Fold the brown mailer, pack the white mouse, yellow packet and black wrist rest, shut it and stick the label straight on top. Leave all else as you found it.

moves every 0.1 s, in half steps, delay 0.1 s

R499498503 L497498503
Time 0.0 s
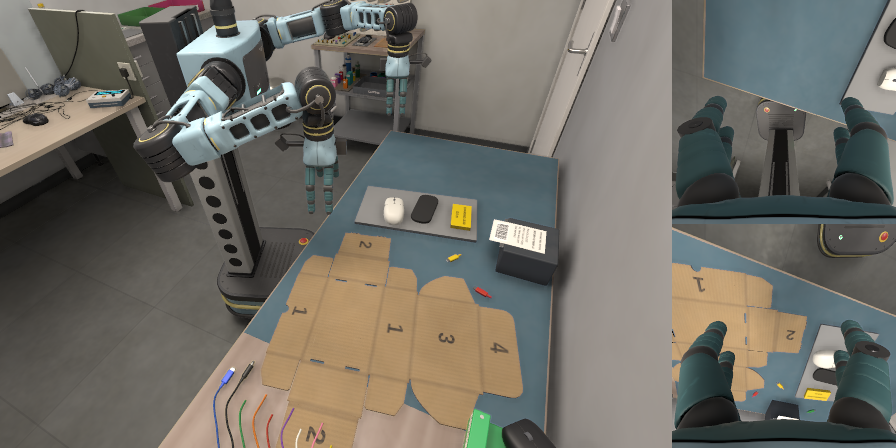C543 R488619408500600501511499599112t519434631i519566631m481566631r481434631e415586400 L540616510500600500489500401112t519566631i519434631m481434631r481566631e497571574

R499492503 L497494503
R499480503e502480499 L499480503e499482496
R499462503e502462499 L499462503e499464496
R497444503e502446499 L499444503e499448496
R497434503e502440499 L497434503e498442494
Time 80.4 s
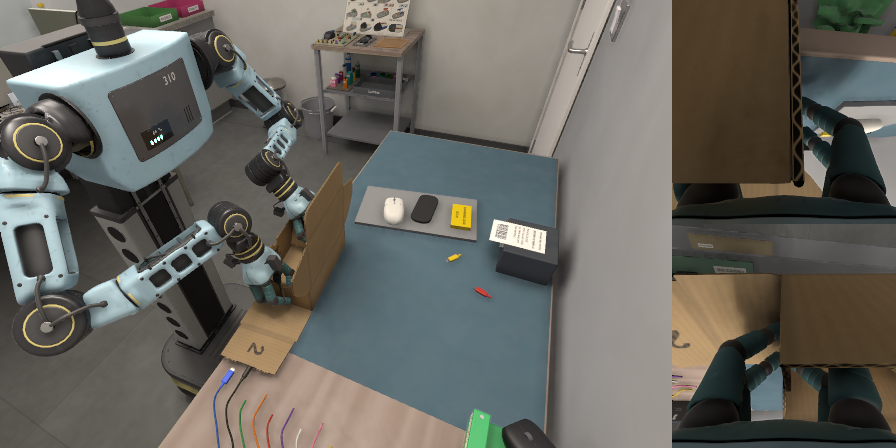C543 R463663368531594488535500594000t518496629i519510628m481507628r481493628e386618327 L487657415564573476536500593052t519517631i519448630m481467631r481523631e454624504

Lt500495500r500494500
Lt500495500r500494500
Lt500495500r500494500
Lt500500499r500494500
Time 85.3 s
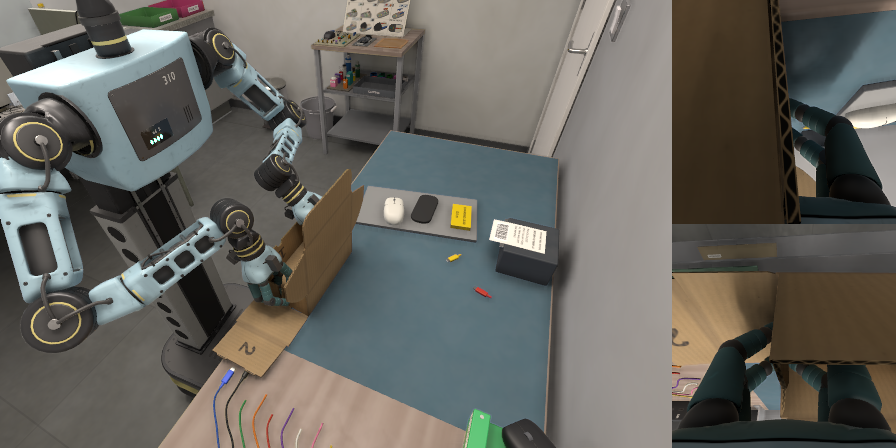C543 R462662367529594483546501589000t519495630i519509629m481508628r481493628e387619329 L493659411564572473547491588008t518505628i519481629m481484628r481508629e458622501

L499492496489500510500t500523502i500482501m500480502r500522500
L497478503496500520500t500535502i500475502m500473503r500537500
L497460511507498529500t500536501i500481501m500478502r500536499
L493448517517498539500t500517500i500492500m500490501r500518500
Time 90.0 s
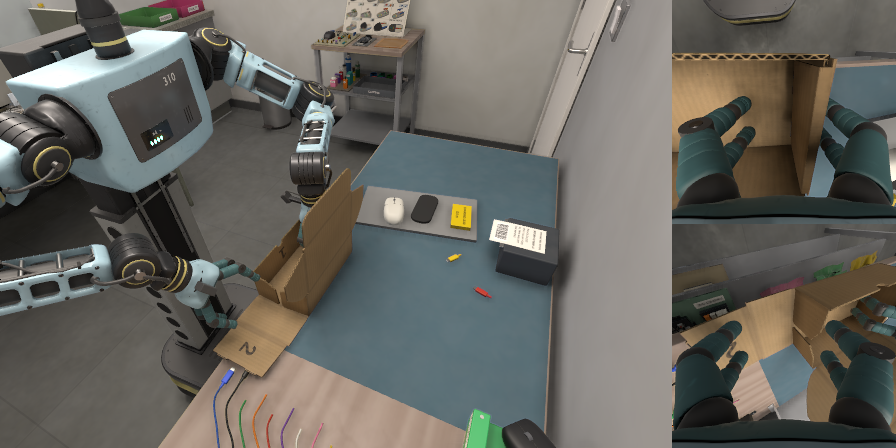C543 R443648357549582529543448574084t519450631i519550631m481550631r481450631e356569307 L484659409504600508547491588066t518541631i519459631m481459631r481541631e480602481

R441512467544502481500 L499526503
R440512465544502481500
R441514469544500481500
R442514471545498483500 L499512503
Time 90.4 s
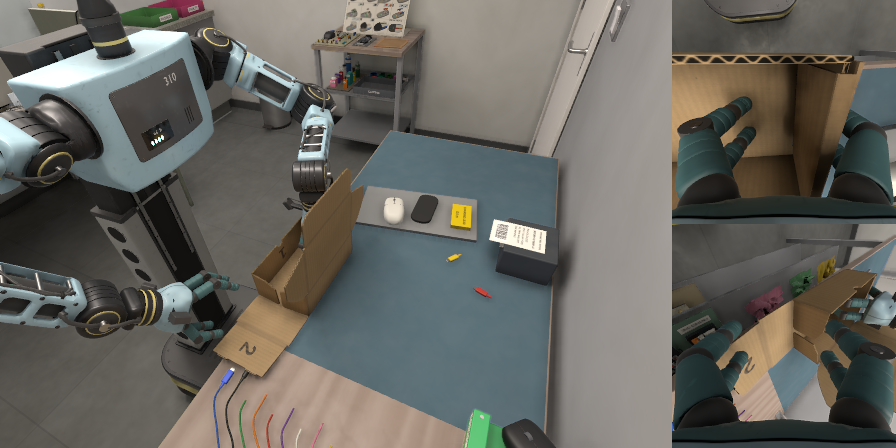C543 R434650353557566548537427557084t519450631i519550631m481550631r481450631e372545308 L484663409504600507547492588065t518541631i519460631m481460631r481541631e479604481

R443516473544498481500 Li500498501m500498501
R443522474544500481500e469582483 Li500497501m500497501
R448534477541500484500e439600486
R463550485530500490500e410608496 Li500496501m500496501
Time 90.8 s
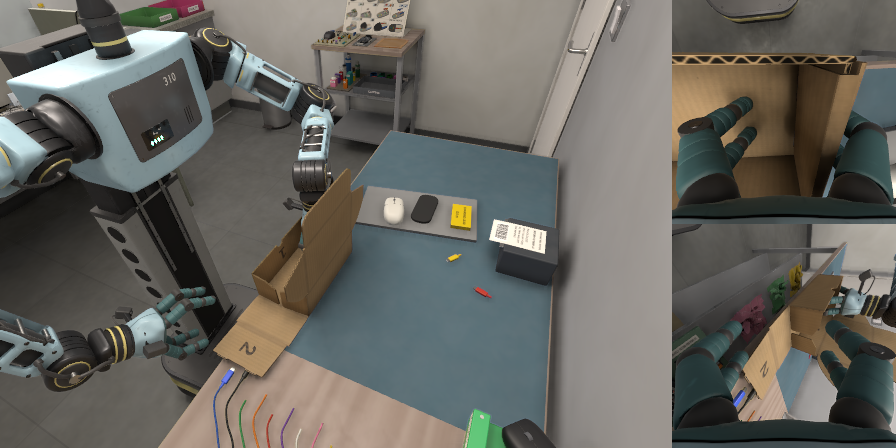C543 R425652348562546564527411537084t519450631i519550631m481550631r481450631e374553306 L484663409504600506547493588064t518541631i519461631m481461631r481541631e479604482

R479560494515498495500e366622523
R489570493504500499500e335638554 Li500495501m500495501
R498586492497502499500e353654578 Lm500494501
R501608491494504502500e409656581 Li500494501
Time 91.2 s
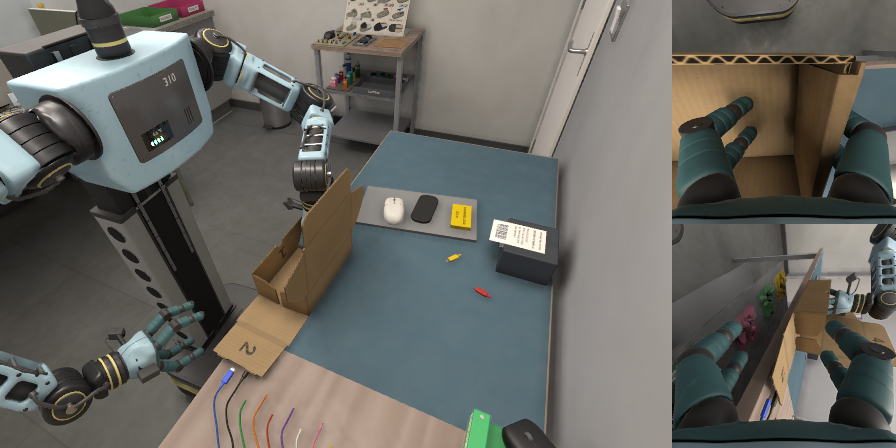C543 R420661346564532570522405524084t519450631i519550631m481550631r481450631e354573308 L484663409503600506547493588064t518541631i519461631m481461631r481541631e479604482

R511614496 Lm500494500
R521608499499500503500
R537576490 Lm500493500
R551538481 Li500493500
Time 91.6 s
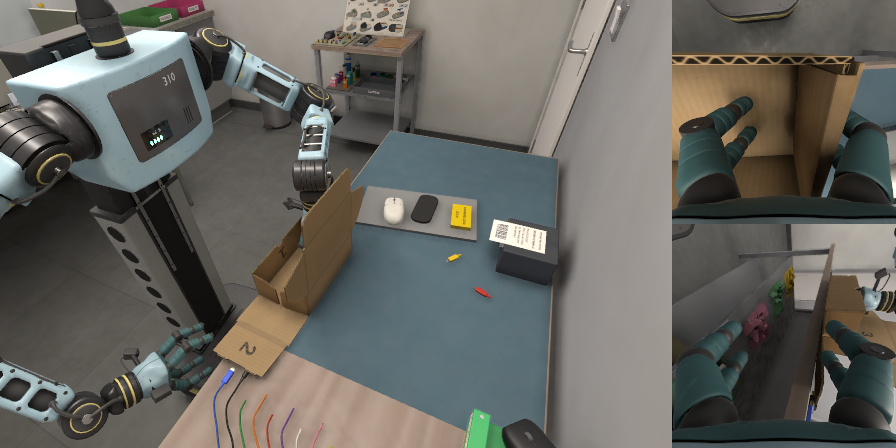C543 R420679344565533568523406524084t519450631i519550631m481550631r481450631e343597320 L484663409503600506547493588064t518541631i519461631m481461631r481541631e479604482

R544494481 Lm500493500
R527460487 Lm500493500
R512434498 Li500493501m500493500
R506418506 Lm500493500
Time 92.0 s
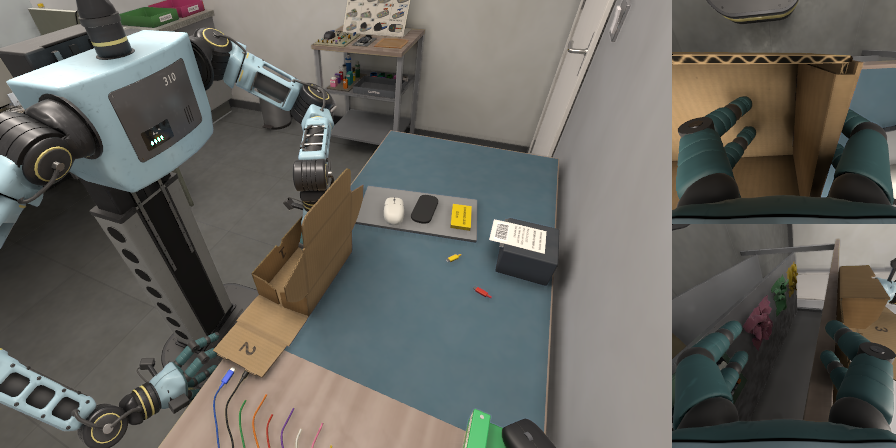C543 R427681342564534569523406524084t519450631i519550631m481550631r481450631e347603321 L484663409503600506547493588065t518541631i519460631m481460631r481541631e479604482

R511406520500498500500 Li500493501
R516400530500494500500 Lm500493500
R527402544502484499500m500501500
R534406552502472499500 Li500491500
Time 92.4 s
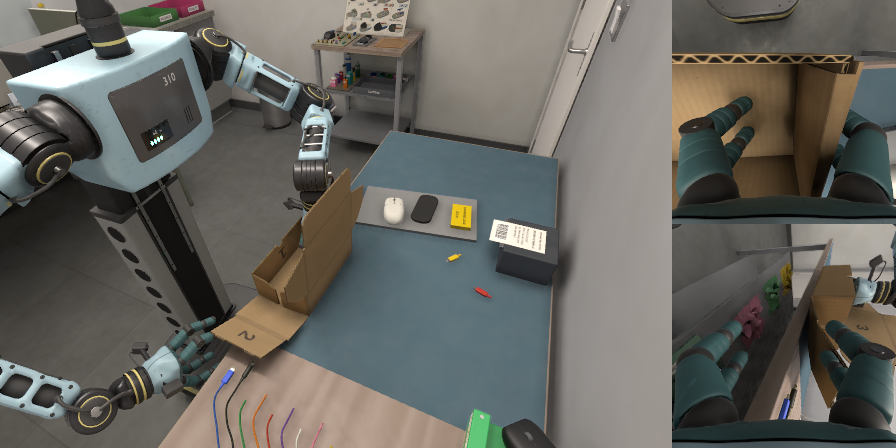C543 R429669343564535568524406525084t519450631i519550631m481549631r481450631e346588314 L484663409503600506547493588064t518541631i519460631m481458631r481541631e479604482

R547418554502464499500 Lm500495500
R559428550501460497500m500503500
R571444542499462498500 Lm500496501
R580458537500466500500m500504500
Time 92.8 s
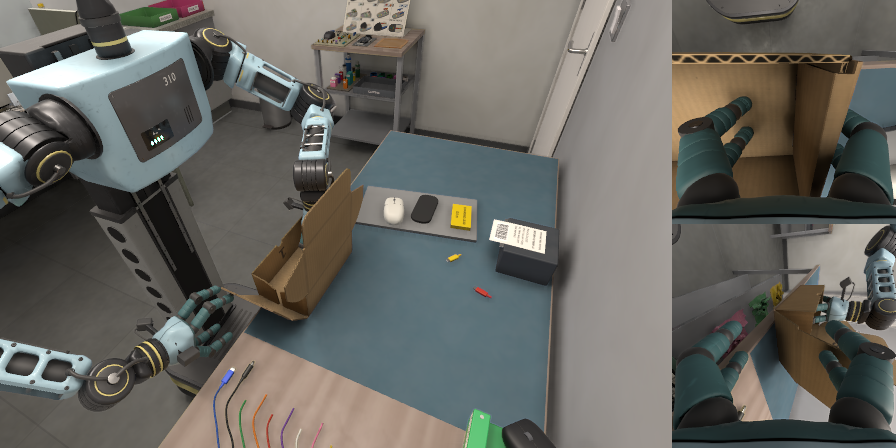C543 R436652352551534579519406529084t519450631i519550631m481548631r481450631e351583311 L484663409503600506547493588065t518541631i519460631m481457631r481541631e479604482

R585472535498476501500 Li500491501m500497501
R585480535498488501500
R580488537496500501500 Lm500497500
R574494539494508502500
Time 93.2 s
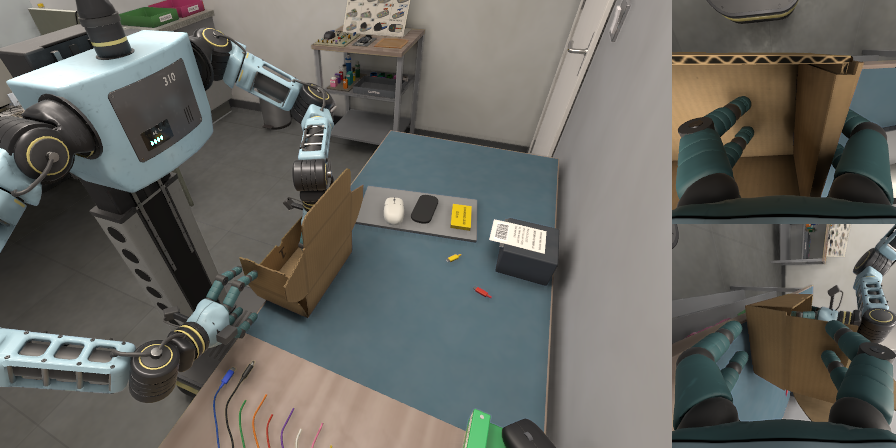C543 R449646359538534586514406531084t519450631i519550631m481551631r481450631e358597313 L484663409503600506547493588066t518541631i519459631m481458631r481541631e479604482

R562502543485512507500 Lm500498500
R553508546476514510500m500499500 Li500492500
R537508534478512509500
R521504520 Lm500499500
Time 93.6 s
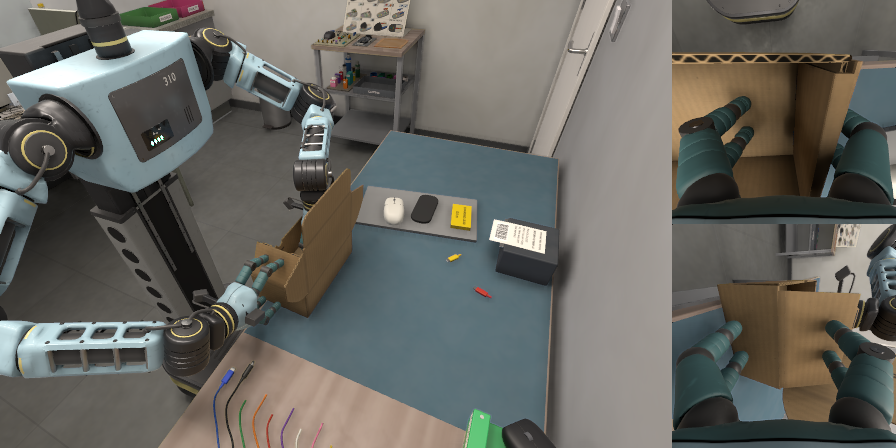C543 R460647365540541582519409537084t519450631i519550631m481552631r481450631e365602314 L484663409503600506547493588066t518541631i519459631m481458631r481541631e479604482

Rm500499500
Rm500498500
hold
Lm500499500
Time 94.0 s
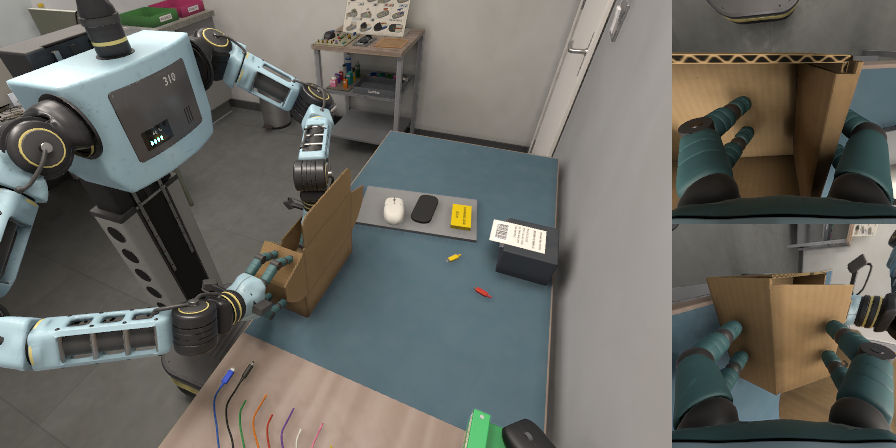C543 R463647368542547578522412541084t519450631i519550631m481551631r481450631e367602314 L484663409503600506547493588066t518541631i519459631m481458631r481541631e479604482

R498500501500506500500 Li500491500m500499500
R497500497503518497500t499501500i500501500 Lm500500501
R494500494506530494500 Lm500501500
R493500492508538491500
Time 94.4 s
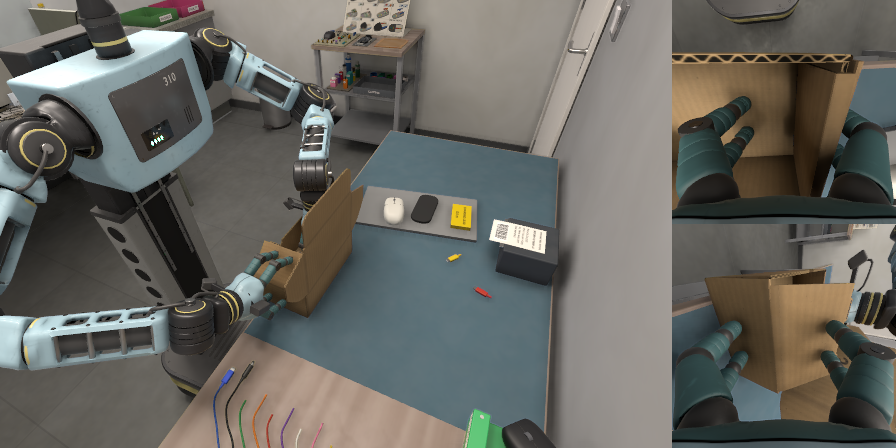C543 R463647367547546576523411539085t519450631i519550631m481550631r481450631e366601314 L484663409503600506547493588066t518541631i519459631m481458631r481541631e479604482

R493500492508542491500
R493500492510544491500
R493500492510544491500i500498501
R493500492510544491500
